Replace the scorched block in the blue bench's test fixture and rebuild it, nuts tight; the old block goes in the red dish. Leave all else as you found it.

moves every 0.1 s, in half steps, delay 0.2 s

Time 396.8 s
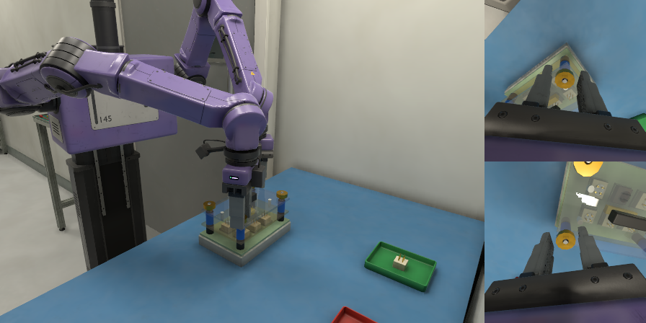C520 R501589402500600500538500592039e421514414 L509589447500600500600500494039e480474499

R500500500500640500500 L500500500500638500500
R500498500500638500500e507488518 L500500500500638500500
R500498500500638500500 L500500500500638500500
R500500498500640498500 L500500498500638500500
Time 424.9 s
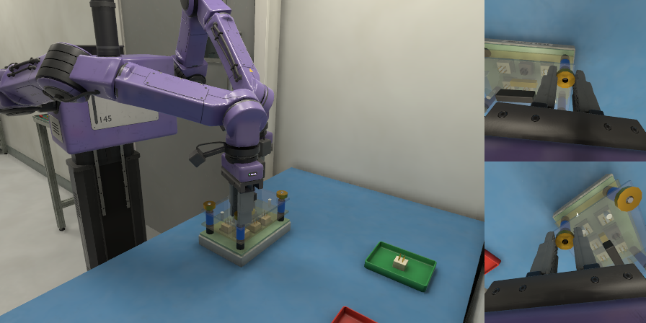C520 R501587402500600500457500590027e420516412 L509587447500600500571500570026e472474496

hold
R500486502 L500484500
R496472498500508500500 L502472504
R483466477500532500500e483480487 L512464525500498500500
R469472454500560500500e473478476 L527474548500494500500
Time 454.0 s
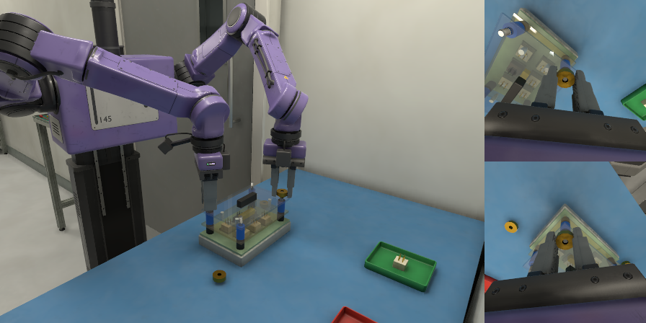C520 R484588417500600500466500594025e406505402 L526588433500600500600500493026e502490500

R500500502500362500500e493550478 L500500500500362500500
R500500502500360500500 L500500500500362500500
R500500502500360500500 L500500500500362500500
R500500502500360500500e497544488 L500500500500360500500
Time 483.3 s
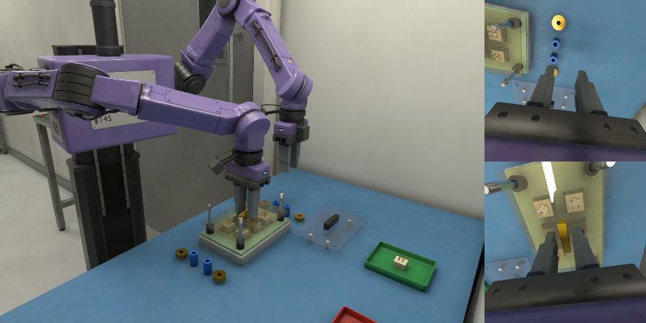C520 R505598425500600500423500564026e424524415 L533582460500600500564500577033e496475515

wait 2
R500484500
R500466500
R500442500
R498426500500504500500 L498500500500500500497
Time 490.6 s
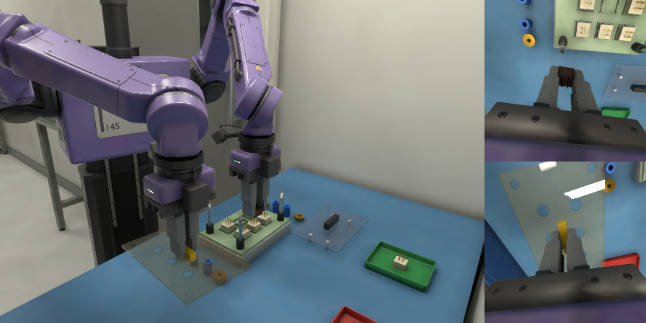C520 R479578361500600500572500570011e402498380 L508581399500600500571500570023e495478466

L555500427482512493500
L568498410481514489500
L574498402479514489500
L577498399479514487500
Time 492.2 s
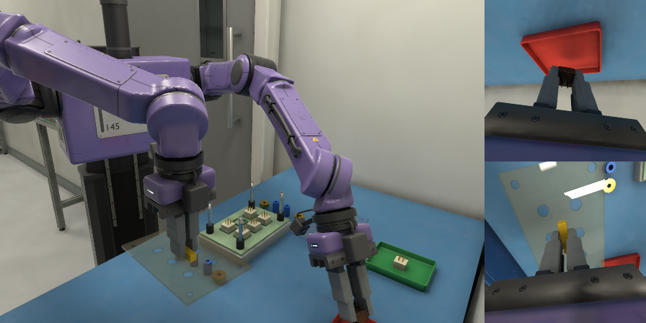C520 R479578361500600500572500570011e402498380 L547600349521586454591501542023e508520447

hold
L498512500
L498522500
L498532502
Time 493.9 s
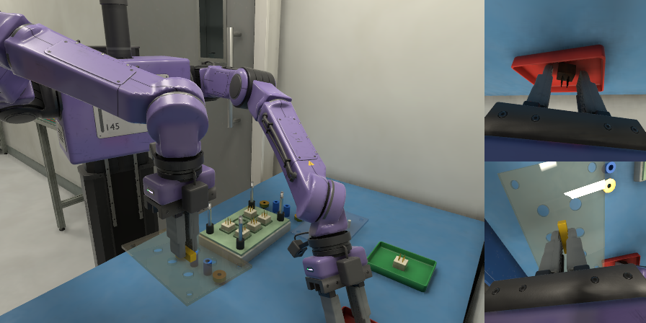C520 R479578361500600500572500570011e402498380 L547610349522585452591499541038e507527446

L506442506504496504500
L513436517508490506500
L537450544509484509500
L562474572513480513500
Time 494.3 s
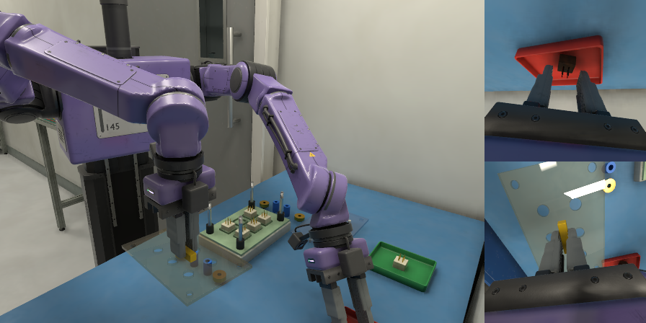C520 R479578361499600500572500570011e402498380 L547604350521586453591500542038e507523447

L578492591515478513500
L584498598515478513500
L584502599515478513500
L582502597515478511500
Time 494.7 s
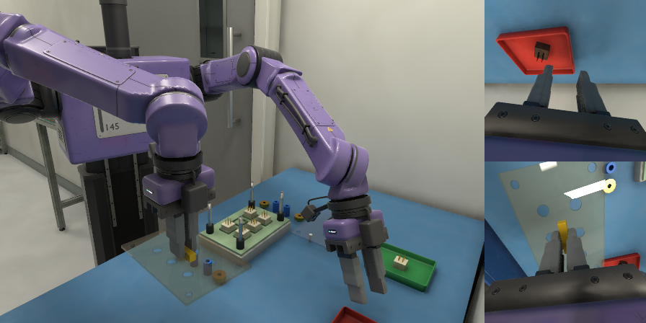C520 R479578361500600500572500570011e402498380 L556598361520590462585503552038e512515452

L582502597515476511500
L582500597515476509500e542502537
L582500595515476509500
L575504587516478507500
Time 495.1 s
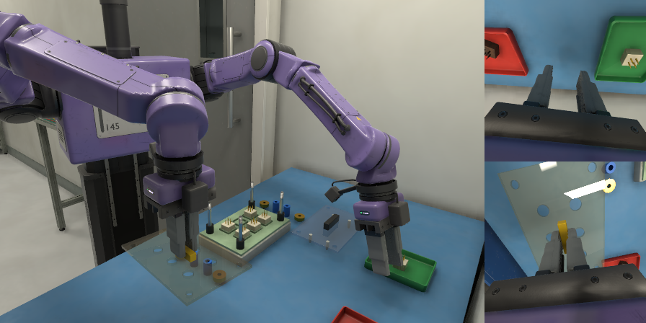C520 R479578361500600500572500570011e402498380 L572598379518595473576504564038e520512458

L554514564514482505500
L532522538510486503500
L513520517506492502500
hold
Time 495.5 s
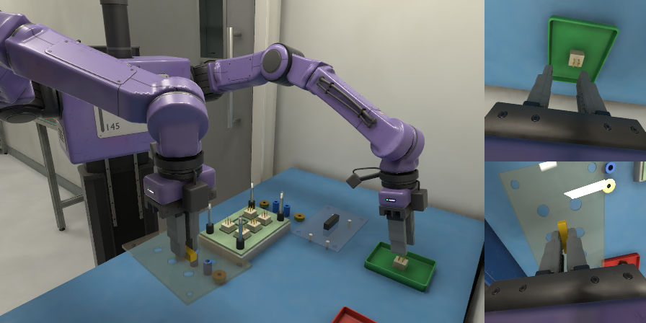C520 R479578361500600500572500570011e402498380 L585599395516598485566501575038e526515464

hold
hold
L498510500
L498522500
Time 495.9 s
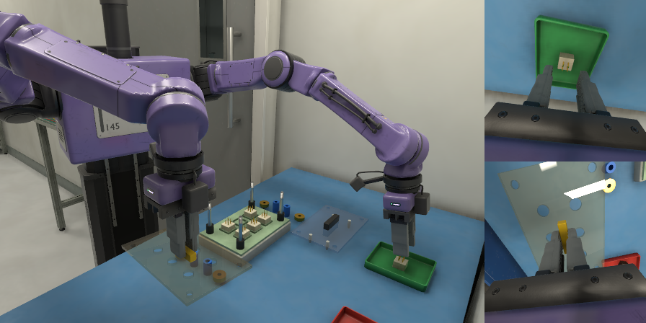C520 R479578361500600500572500570011e402498380 L587601397515598488564500577038e527518463

L500534500
L500536500
L500532500
L498526500
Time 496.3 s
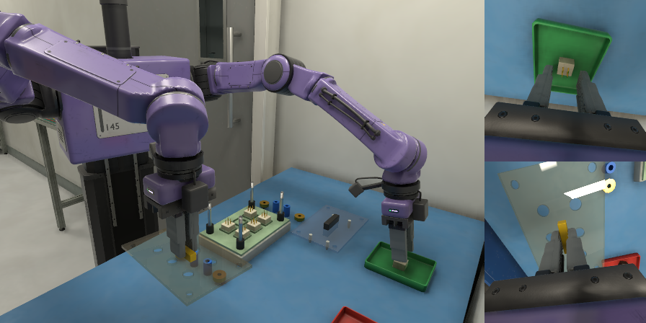C520 R479578361500600500572500570011e402498380 L587606397515598488564500577038e527520463

L500516500
hold
hold
L500498500500500500462
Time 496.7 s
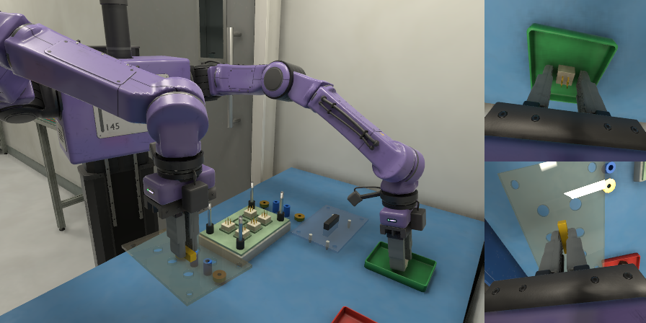C520 R479578361500600500572500570011e402498380 L587610397515598488564500577038e527524462

hold
hold
hold
hold
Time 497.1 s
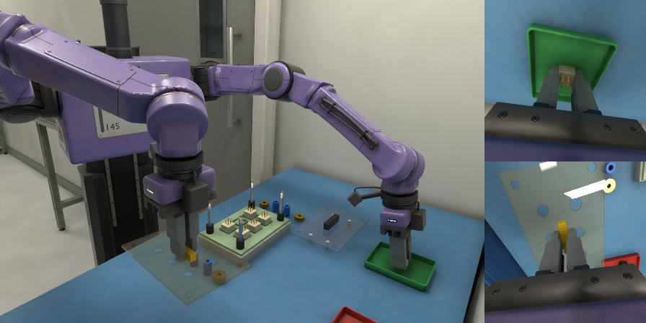C520 R479578361500600500572500570011e402498380 L587610397515598488564500577023e527524462

hold
L500482500
L498462500
L498434502
L492414501
L478398503500502500500
L458394501500504500500
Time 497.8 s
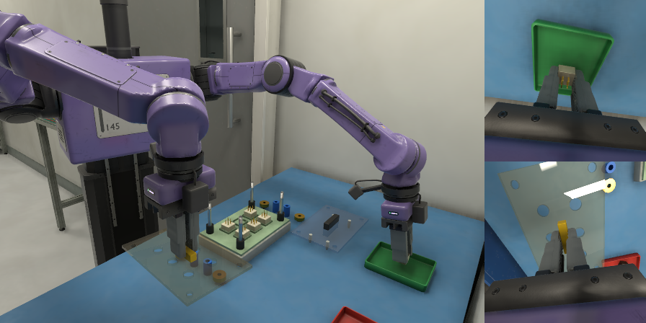C520 R479578361499600500572500570011e402498380 L587604397515598488564500577023e527520463

L428408503500506500500
L402432504
L383460505502504502500
L375482504502504502500
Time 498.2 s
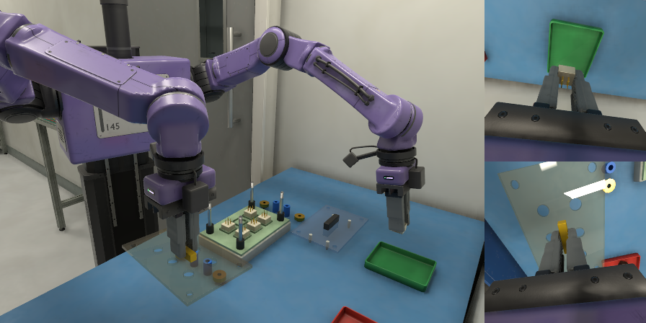C520 R479578361499600500572500570011e402498380 L580586397516598487565500576023e523502467

L371496504502504502500e445438511
L370500504500504502500
L370500504500504502500
L371500504500504500500
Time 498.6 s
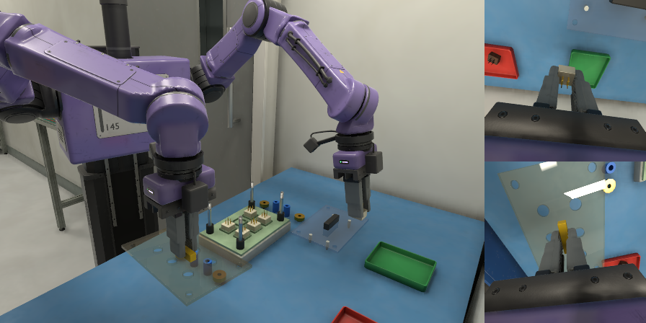C520 R479578361499600500572500570011e402498380 L558581398515598487567500574023e513487469

L371502504502504500500
L371502504502504500500
L376500502500504502500
L386500503500504502500
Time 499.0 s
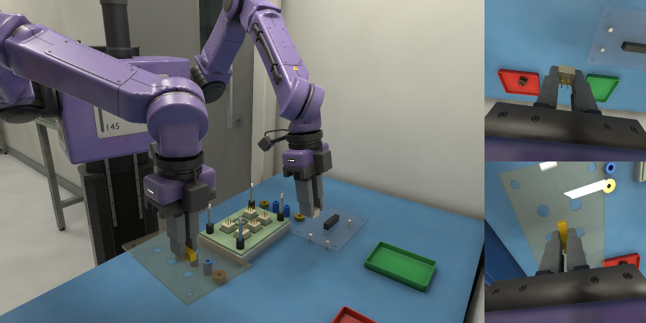C520 R479578361499600500572500570011e402498380 L534581398515598486569500572023e500478469

L410500504
L436502504
L466500502
L486500499
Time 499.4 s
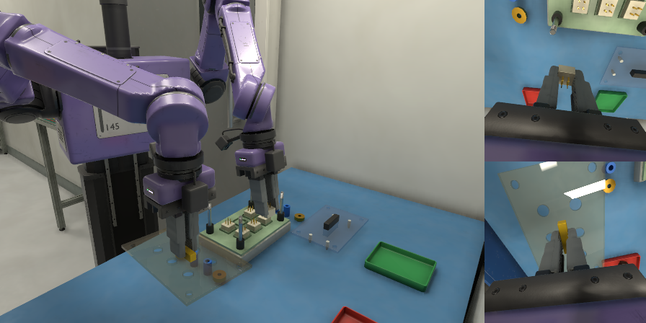C520 R479578361499600500572500570011e402498380 L513581398515598486570500571023e488474469

L498500500500502500500
L500500500
hold
B499500501
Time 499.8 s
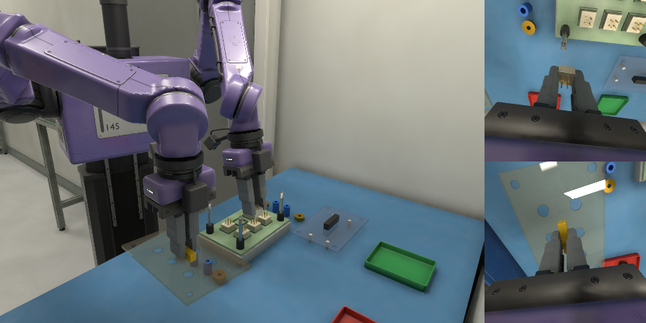C520 R479578361500600500572500570011e402498380 L509581399514598486571500571023e486473469

B491500505
B476500513
B461500516
B453500516
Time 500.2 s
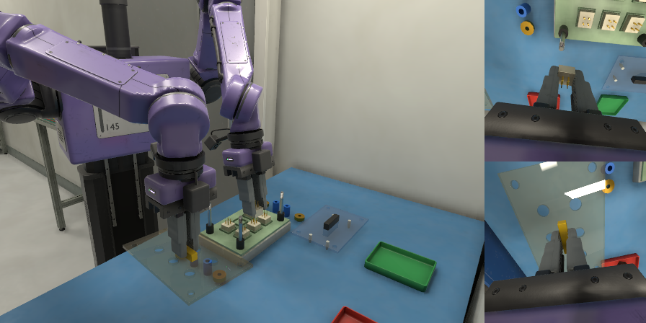C520 R480579362500600501571500571011e402498381 L509581400514598487570499571023e485473471

B453500517
B462500514
B477501507
hold
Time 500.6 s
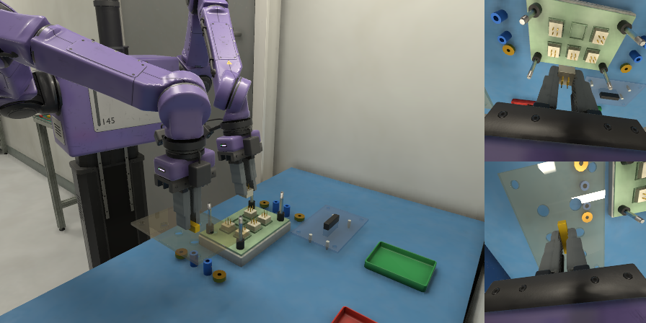C520 R477577383500600500565500576011e398498395 L503580423516598487565500576023e475473491

hold
hold
hold
hold
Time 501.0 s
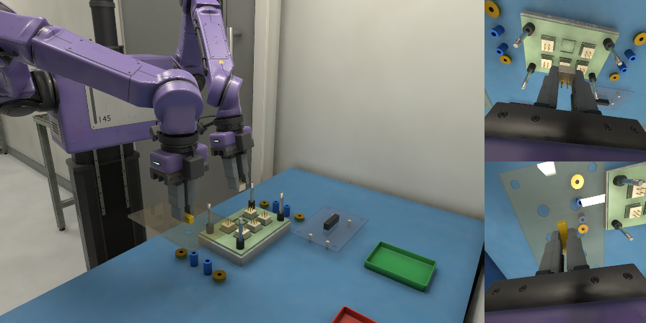C520 R474578387500600500565500576011e395498400 L500581427515598488565500576023e471473496

hold
hold
hold
hold
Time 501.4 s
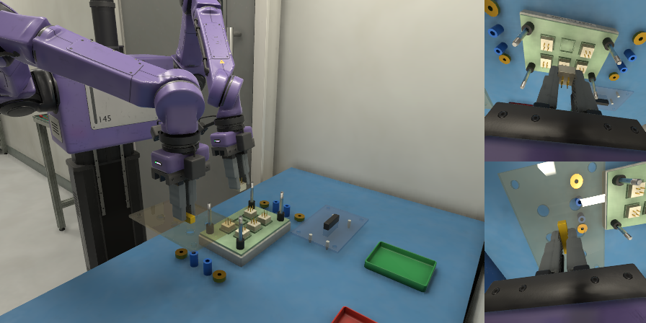C520 R475578388500600500565500576011e396498399 L501581428516598487564500577023e471473496

hold
L500512502 B500500500
L500530502
L500550500
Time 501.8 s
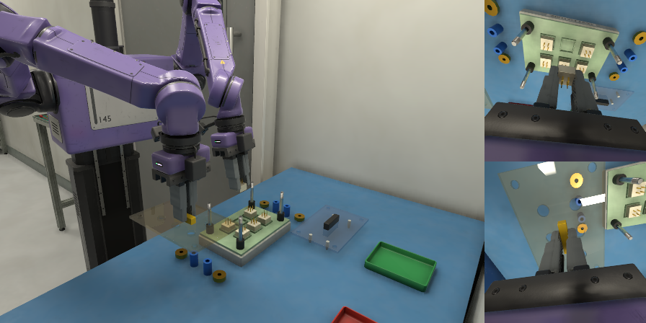C520 R475578387499600500564500576011e396498399 L501581428516598488564500577023e471473496

L500560502
L500564502
L502564502
L502556502
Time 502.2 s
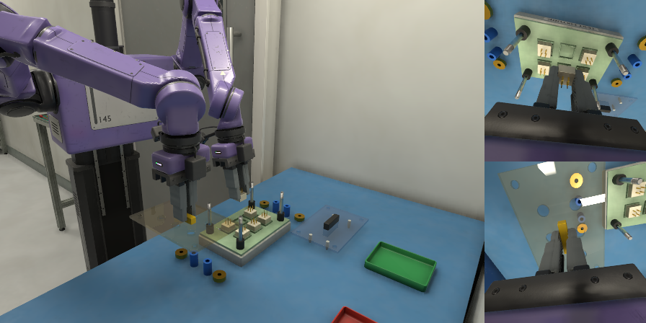C520 R475578387500600500564500576011e396498399 L501589428515598488564500577023e472477492

L500544502
L500526502
hold
hold
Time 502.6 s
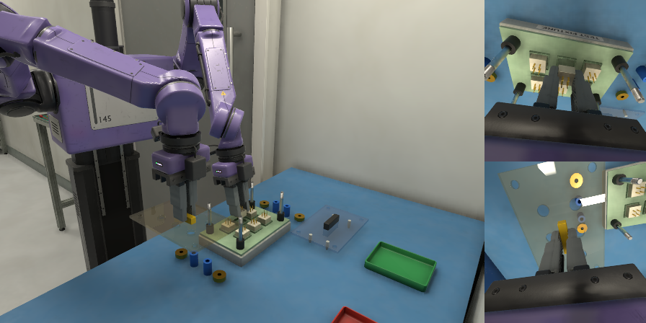C520 R475578387500600500564500576011e396498399 L501599428515598488564499577023e473482487

hold
hold
L500504500
L498508500500498502500
L498512500
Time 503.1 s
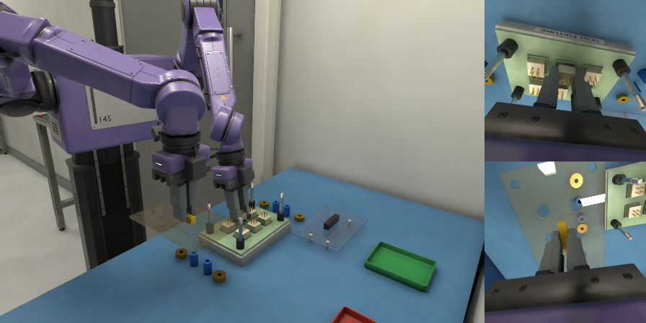C520 R475578387500600500564500576011e396498399 L501601429516598488564500577023e473483486

L500512500
L500508500
hold
L500502500
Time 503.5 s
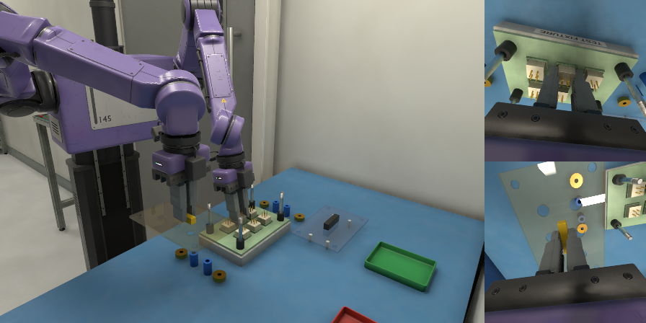C520 R475578387500600500564500576011e396498399 L501603428515598488564500577023e474484485

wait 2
L500500500500500500510
L500500500500500500508
hold
R504498504500494500500 L500488502
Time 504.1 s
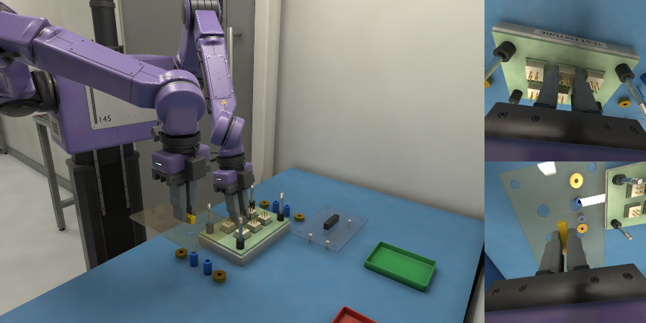C520 R475578387500600500564500576011e396498399 L501603428515598488563500577031e474484485

R507498510500488500500 L498470502
R517498523500476500500 L500446500
R524500534500466500500 L500428500
R533500544500454500500 L502416500
